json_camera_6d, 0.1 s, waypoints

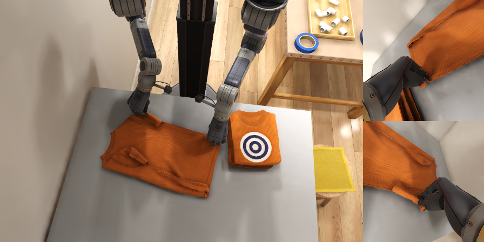R -167 -38 1183, 2 37 93, -57 77 -29, 0, tips 16 39 126, 22 52 126, 7 50 125, -12 47 122, -27 49 110. L 129 75 1145, 2 37 93, 27 -90 35, 0, tips 13 -50 123, 23 -51 126, 4 -50 125, -13 -47 122, -28 -49 109. Base. Camera 1890, -1 -39 -92
{"right": {"position": [-0.167, -0.038, 1.183], "rotation": [0.821, 0.526, -0.223, -0.571, 0.766, -0.294], "gripper": 0.000, "thumb": [0.016, 0.039, 0.126], "index": [0.022, 0.052, 0.126], "middle": [0.007, 0.050, 0.125], "ring": [-0.012, 0.047, 0.122], "little": [-0.027, 0.049, 0.110]}, "left": {"position": [0.129, 0.075, 1.145], "rotation": [-0.962, -0.245, 0.118, 0.271, -0.897, 0.349], "gripper": 0.000, "thumb": [0.013, -0.050, 0.123], "index": [0.023, -0.051, 0.126], "middle": [0.004, -0.050, 0.125], "ring": [-0.013, -0.047, 0.122], "little": [-0.028, -0.049, 0.109]}, "base": [0.000, 0.000, 0.000]}

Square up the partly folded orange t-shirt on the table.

{"right": {"position": [-0.168, -0.037, 1.175], "rotation": [0.821, 0.525, -0.225, -0.571, 0.760, -0.311], "gripper": 0.000, "thumb": [0.021, 0.088, 0.096], "index": [0.018, 0.023, 0.111], "middle": [0.005, 0.038, 0.118], "ring": [-0.012, 0.048, 0.122], "little": [-0.028, 0.050, 0.109]}, "left": {"position": [0.128, 0.076, 1.141], "rotation": [-0.963, -0.244, 0.118, 0.270, -0.903, 0.333], "gripper": 0.000, "thumb": [0.021, -0.089, 0.098], "index": [0.017, -0.023, 0.111], "middle": [0.005, -0.036, 0.118], "ring": [-0.013, -0.047, 0.122], "little": [-0.028, -0.049, 0.109]}, "base": [0.000, 0.000, 0.000]}
